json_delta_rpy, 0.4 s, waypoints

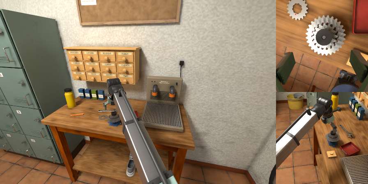R 706 521 155, 26 21 -94, 39 -92 -10, 96. Base. Camera 45 190 606, 89 20 -41, 22 -98 0

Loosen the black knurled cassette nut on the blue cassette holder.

{"arm": {"position": {"x": 7.8, "y": 1.7, "z": -6.0}, "rotation": {"roll": -1.9, "pitch": 3.6, "yaw": -3.2}, "grip": 0.58}, "base": {"forward": -0.5, "left": 0.1, "turn_left": 0.0}}
